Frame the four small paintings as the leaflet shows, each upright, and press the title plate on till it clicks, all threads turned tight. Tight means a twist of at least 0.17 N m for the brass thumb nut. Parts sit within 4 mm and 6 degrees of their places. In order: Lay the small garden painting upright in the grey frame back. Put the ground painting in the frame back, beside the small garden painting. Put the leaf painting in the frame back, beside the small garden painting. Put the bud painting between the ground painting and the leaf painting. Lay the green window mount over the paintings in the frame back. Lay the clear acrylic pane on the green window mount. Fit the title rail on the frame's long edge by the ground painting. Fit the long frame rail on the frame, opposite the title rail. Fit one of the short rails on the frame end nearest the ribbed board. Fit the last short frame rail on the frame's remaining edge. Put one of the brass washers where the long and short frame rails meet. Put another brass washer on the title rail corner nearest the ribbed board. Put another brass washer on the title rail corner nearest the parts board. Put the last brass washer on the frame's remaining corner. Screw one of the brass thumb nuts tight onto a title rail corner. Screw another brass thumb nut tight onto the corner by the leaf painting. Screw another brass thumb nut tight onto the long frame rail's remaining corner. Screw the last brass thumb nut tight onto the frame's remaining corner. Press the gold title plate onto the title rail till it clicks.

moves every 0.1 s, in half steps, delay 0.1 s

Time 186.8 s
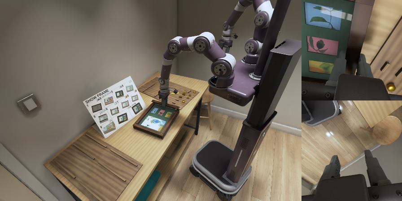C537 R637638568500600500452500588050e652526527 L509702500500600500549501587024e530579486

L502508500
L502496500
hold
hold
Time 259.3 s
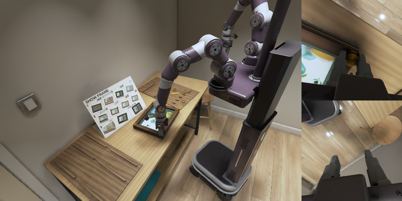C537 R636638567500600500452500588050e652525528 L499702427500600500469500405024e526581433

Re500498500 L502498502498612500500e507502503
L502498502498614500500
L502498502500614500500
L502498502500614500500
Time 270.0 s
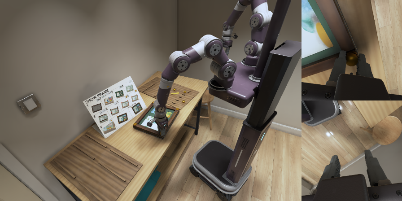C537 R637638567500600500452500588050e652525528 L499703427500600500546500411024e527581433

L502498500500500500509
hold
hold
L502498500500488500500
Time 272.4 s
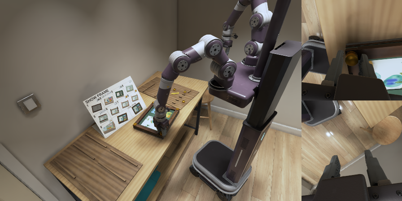C537 R637638567500600500452500588050e652525528 L499703427500600500424500565033e526581434

L502498500500420502500
L500498500500446500500
L502498500500478500500
hold
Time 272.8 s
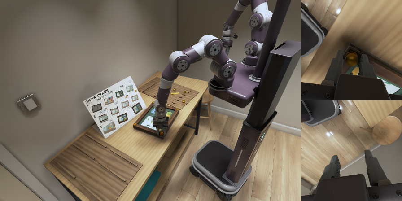C537 R637638567500600500452500588050e652525528 L499703427500600500401500511033e526581434

hold
L502498500500500500482
hold
hold
hold
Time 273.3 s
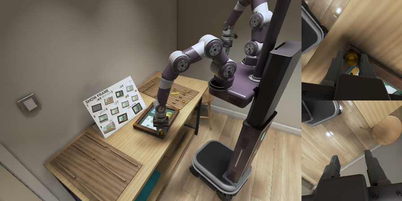C537 R637638567500600500452500588050e652525528 L499703427500600500400500509033e526581433

hold
hold
L502498502500504500500
L502498502500524500500
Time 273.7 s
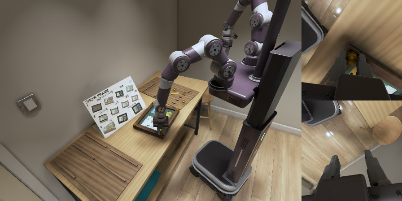C537 R636638567500600500452500588050e652525528 L499703427500600500400500509024e526581433

L502498500500548500500
L502498500500576500500
L502498500500598500500
L502498500500608500500
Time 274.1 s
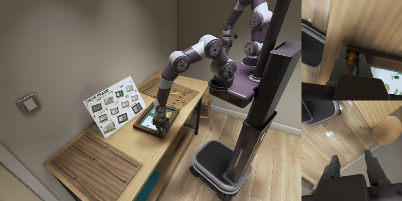C537 R636638567500600500452500588050e652525528 L499703427500600500415500552024e526581433

Re500498500 L502498500500608500500e507504503
L502498500498608500500
L502498500498610500500
L502498500498610500500
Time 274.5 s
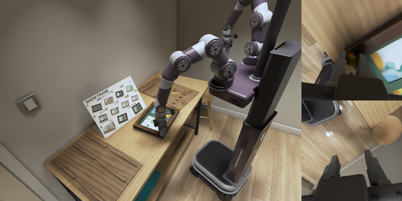C537 R637638567500600500452500588050e652525528 L499703427500600500482500598024e527581433

L502498500498610500500
L502498500498610500500
L502498500498608500500
L502498500498608500500
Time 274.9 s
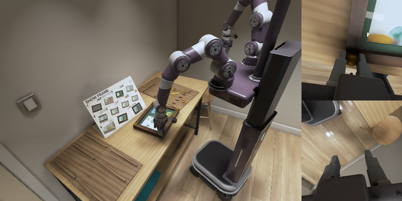C537 R636638567500600500452500588050e652525528 L499703427500600501561500579024e527581433

L502498500498608500500
L502498500498592500500
L502498500498570500500
L502498500500540500500
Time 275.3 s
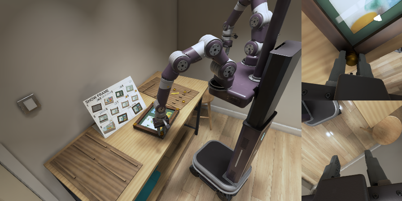C537 R636638567500600500452500588050e652525528 L499703427500600500598500518025e526581433

hold
hold
hold
L502498500500520500500
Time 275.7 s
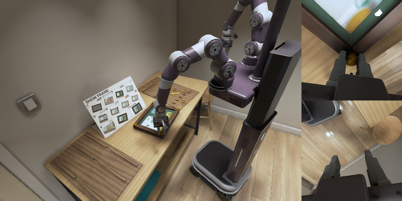C537 R636638567500600500452500588050e652525528 L499703427500600500600500506024e526581433

L502498500500544500500
L502498500500566502500
L502498500500582502500
L502498500498590500500
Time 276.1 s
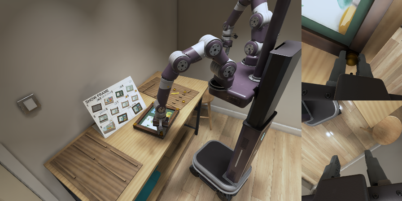C537 R636638567500600500452500588050e652525528 L499703427500600500597500476024e526581433

L502498502498592500500
L502498502500578500500
L502498500500560500500
L500498500500534500500
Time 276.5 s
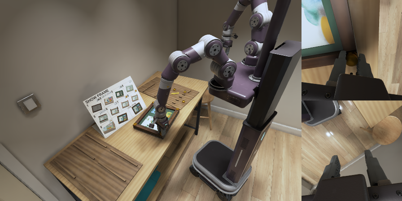C537 R637638567500600500452500588050e652525528 L499703427500600500563500422024e526581433

hold
hold
L502498500500502502514
hold
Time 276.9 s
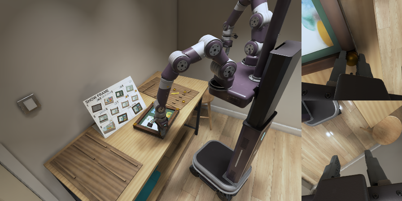C537 R637638567500600500452500588050e652525528 L499703427500600500551500414023e526581433

L502498500500500500500
hold
L502496502
L502478502
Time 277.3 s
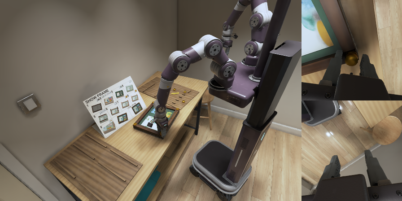C537 R636638567500600500452500588050e652525528 L499703427500600500551500414037e526581433

L503460506
L509450529500494500500
L518452558500486500500
Re500498500 L524472581500482500500e521472553
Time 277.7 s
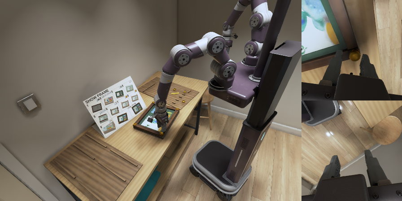C537 R636638567500600500452500588050e652525528 L500694431500600500554500416037e528574436

L528492597502480500500
L529498603502478500500
L529500603502478498500
L529500603502478498500
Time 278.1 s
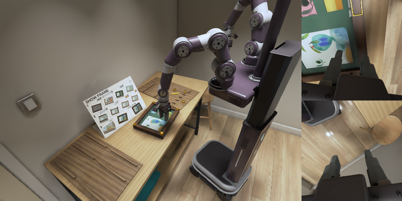C537 R637638567500600500452500588050e652525528 L505692452500600499566500425037e532570449

L529498603502478500500
L529498603504476499500
L529500603504476499500
L529500603502478500500
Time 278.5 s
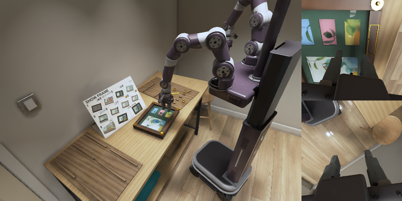C537 R637638568500600500452500588050e652525528 L511692475500600499578500438037e535569464

L529500603502478500500
L531500602504478499500
L529498603504478499500
L529498603502478500500
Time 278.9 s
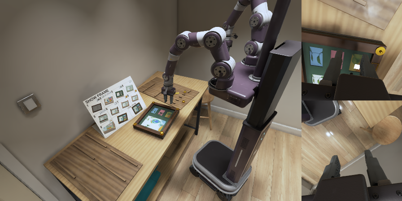C537 R637638568500600500452500588050e652525528 L517692497499600499588500452037e541571479

L529498603502478498500
L529500601504478497500
L529500601504478499500
L529498603502478500500
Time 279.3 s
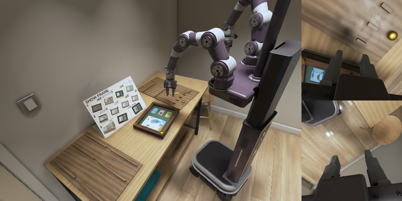C537 R637638568500600500452500588050e652525528 L522692517500600499594500465037e546574491

L529498603502476500500
L529500601502476500500
L529500601502478500500
L529498601502478500500
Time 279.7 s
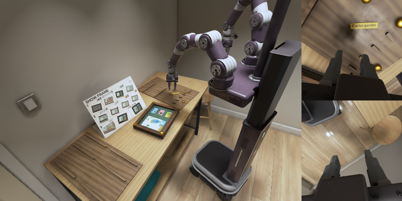C537 R637638568500600500452500588050e652525528 L529692542500600499599500485037e552580503

L529500601504478499500
L526506595504480499500
L524516585502482500500
L516534558502486500500
